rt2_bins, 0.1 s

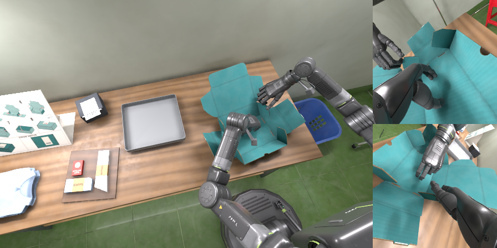R 586 -156 81, -2 -17 -98, 13 98 -17, 0, tips 65 96 79, 23 80 105, 5 84 111, -13 78 106, -32 68 91. L 500 6 18, 1 0 -100, -12 99 0, 61, tips 14 -10 125, 24 -85 125, 6 -86 126, -10 -40 66, -21 -39 59. Base. Camera 245 412 910, 41 -14 -90, -36 -93 -3

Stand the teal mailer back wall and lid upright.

0 118 129 127 128 128 128 255 128 128 128 128 128 128 128 128 128 128 128 128 128 128 128 128 128 128 128 128 128 83 128 128 128 128 128 128 128 128 128 128 128 128 128 128 128 128 128 128
